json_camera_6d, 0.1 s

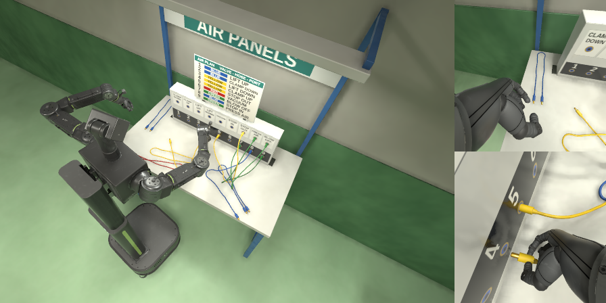R -162 -117 1723, -39 -29 87, 51 72 47, 3, tips 14 27 90, 18 48 92, 6 38 51, -9 37 46, -18 35 42. L -600 -263 1537, 45 74 50, 14 50 -86, 13, tips 14 -21 90, 14 -57 91, 5 -37 62, -8 -33 55, -18 -32 50. Base. Camera 2212, 10 -58 -81
{"right": {"position": [-0.162, -0.117, 1.723], "rotation": [0.763, -0.633, 0.133, 0.514, 0.719, 0.468], "gripper": 0.003, "thumb": [0.014, 0.027, 0.090], "index": [0.018, 0.048, 0.092], "middle": [0.006, 0.038, 0.051], "ring": [-0.009, 0.037, 0.046], "little": [-0.018, 0.035, 0.042]}, "left": {"position": [-0.600, -0.263, 1.537], "rotation": [0.881, -0.457, -0.125, 0.137, 0.499, -0.856], "gripper": 0.013, "thumb": [0.014, -0.021, 0.090], "index": [0.014, -0.057, 0.091], "middle": [0.005, -0.037, 0.062], "ring": [-0.008, -0.033, 0.055], "little": [-0.018, -0.032, 0.050]}, "base": [0.000, 0.000, 0.000]}

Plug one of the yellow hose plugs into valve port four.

{"right": {"position": [-0.162, -0.117, 1.723], "rotation": [0.763, -0.633, 0.132, 0.515, 0.718, 0.468], "gripper": 0.000, "thumb": [0.016, 0.038, 0.085], "index": [0.017, 0.037, 0.085], "middle": [0.006, 0.038, 0.053], "ring": [-0.009, 0.037, 0.046], "little": [-0.018, 0.035, 0.043]}, "left": {"position": [-0.600, -0.263, 1.537], "rotation": [0.881, -0.457, -0.125, 0.137, 0.499, -0.856], "gripper": 0.013, "thumb": [0.014, -0.021, 0.090], "index": [0.014, -0.058, 0.091], "middle": [0.005, -0.036, 0.062], "ring": [-0.008, -0.033, 0.055], "little": [-0.018, -0.032, 0.050]}, "base": [0.000, 0.000, 0.000]}
